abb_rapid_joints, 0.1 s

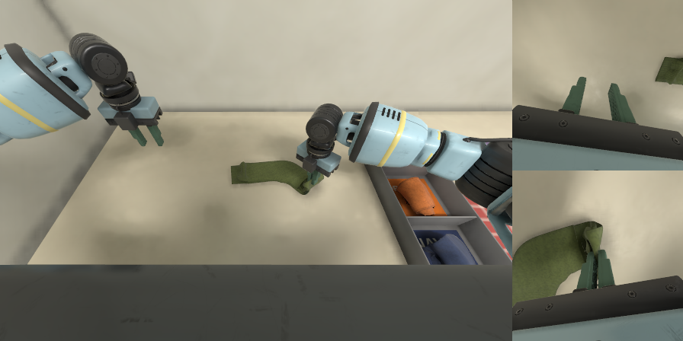R joints 96 33 -88 92 79 -91 107, 492 -179 852, -11 -9 -99, -73 -67 14, 4. L joints 102 48 -74 94 83 -99 45, 531 287 984, 1 0 -100, 1 -100 0, 36. Torso joints 445. Base. Head 0 54. Camera 165 0 1348, 59 0 -81, 0 -100 0
T_ROB_R: MoveAbsJ [95.9,33.1,-88.0,92.2,78.7,-91.2,107.2], vmax, fine, tool0;
T_ROB_R: g_MoveTo 4.4;
T_ROB_L: MoveAbsJ [101.9,47.9,-73.6,94.3,83.3,-99.1,45.3], vmax, fine, tool0;
T_ROB_L: g_MoveTo 36.2;
Set_torso [444.9];
Set_base [0.0,0.0,0.0];
Set_head [0.0,53.9];

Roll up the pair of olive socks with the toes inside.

T_ROB_R: MoveAbsJ [96.5,29.5,-88.6,87.2,80.3,-94.4,105.4], vmax, fine, tool0;
T_ROB_R: g_MoveTo 0.0;
T_ROB_L: MoveAbsJ [101.9,47.9,-73.6,94.2,83.3,-99.1,45.2], vmax, fine, tool0;
Set_base [0.0,-0.1,0.0];
